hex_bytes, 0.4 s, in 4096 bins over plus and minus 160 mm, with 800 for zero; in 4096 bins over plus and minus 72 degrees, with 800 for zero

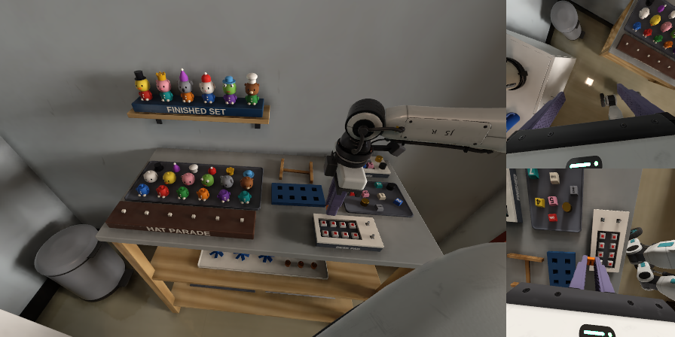R 206 456 353, 1 100 1, -16 1 -99, 17. L -475 207 156, 0 100 0, 88 0 48, 128. Base. Head -29 42. Camera 519, 0 67 74, 100 0 0

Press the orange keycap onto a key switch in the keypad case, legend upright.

7679298528017FE79EFFF800800800800800800000800800800800800
